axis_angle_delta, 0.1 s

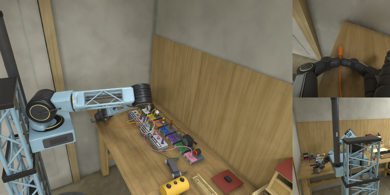R 417 422 9, -7 77 -63, 96 22 16, 0, tips 0 -13 157, 30 124 158, 0 7 160, -30 121 160. Base. Camera 112 -981 973, 42 77 -47, 89 -46 5

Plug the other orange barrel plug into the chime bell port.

position: 0.1 0.0 -0.1; rotation: 0.46 -0.89 -0.08 0.4; thumb: 0.0 0.2 -0.1; index: 0.0 -0.2 0.2; middle: 0.0 -0.6 -0.3; ring: 0.0 0.2 -0.1
base: 0.0 0.0 0.0
